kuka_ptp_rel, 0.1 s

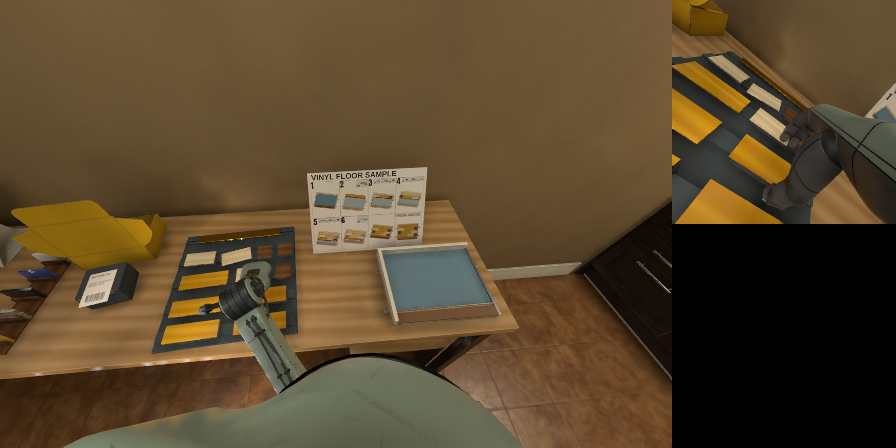R joints -62 1 123 -19 -89 26, 346 396 922, 4 3 -100, 86 52 5, 77, tips 20 8 149, 30 105 150, 8 105 150, -13 48 80. Torso joints 677. Base. Head 23 49. Camera 102 30 1655, 61 26 -75, 39 -92 0

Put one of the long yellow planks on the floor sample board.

PTP_REL {A1 0.08, A2 -0.25, A3 -0.17, A4 0.04, A5 0.42, A6 0.08}
GRIP(76.6)
SET_thumb({thumb_x 0.0, thumb_y 2.2, thumb_z 0.0})
SET_index({index_x 0.0, index_y -1.6, index_z 0.0})
SET_middle({middle_x -0.8, middle_y -1.7, middle_z 0.0})
